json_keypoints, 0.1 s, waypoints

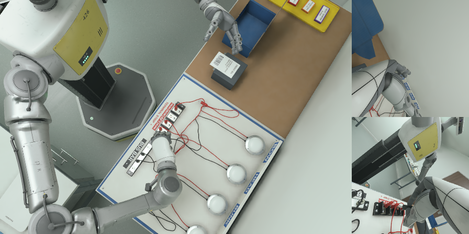R 497 -169 141, 1 50 -87, -73 59 34, 3, tips 17 32 122, 20 54 123, 7 49 68, -11 47 60. L 546 188 329, 30 -95 9, -90 -25 35, 104, tips 9 10 133, 25 -112 135, 6 -113 135, -11 -113 131. Base. Camera 568 -260 1093, -7 19 -98, 90 43 2
{"right": {"points": [496.5, -228.7, 244.6, 505.4, -175.8, 136.7, 488.7, -162.3, 144.3], "thumb": [16.7, 32.2, 121.9], "index": [20.1, 53.5, 123.3], "middle": [7.3, 48.8, 67.6], "ring": [-10.7, 47.1, 60.0]}, "left": {"points": [509.9, 301.5, 317.7, 490.3, 171.9, 350.2, 602.0, 203.3, 307.3], "thumb": [8.8, 9.9, 133.1], "index": [24.9, -112.5, 134.8], "middle": [6.5, -112.5, 135.3], "ring": [-11.4, -113.2, 131.3]}, "base": [0.0, 0.0, 0.000]}

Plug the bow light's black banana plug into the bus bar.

{"right": {"points": [454.1, -281.9, 225.3, 469.0, -213.0, 127.7, 452.0, -204.1, 133.4], "thumb": [17.6, 46.2, 117.7], "index": [23.0, 40.3, 115.0], "middle": [7.2, 48.5, 68.2], "ring": [-10.7, 46.5, 60.4]}, "left": {"points": [509.8, 301.5, 317.7, 490.3, 171.9, 350.2, 602.0, 203.4, 307.4]}, "base": [-0.1, 0.1, 0.000]}
